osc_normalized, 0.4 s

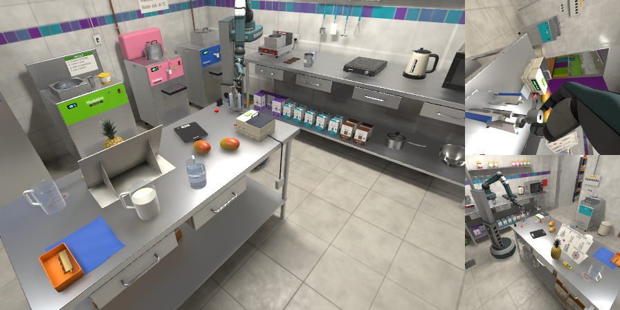R 213 -572 1116, -34 -48 -81, 81 -58 1, 11, tips 15 29 124, 15 64 125, 6 45 63. Base. Camera 1023 -2218 1823, -38 71 -59, 90 43 -5

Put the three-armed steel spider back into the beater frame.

[-0.013, -0.007, -0.075, 0.010, -0.001, -0.008, 1.00, 0.000, 0.000, 0.000, 0.000, 0.000, 0.000, 0.000, 0.000, 0.000, 0.000, 0.000, 0.000]
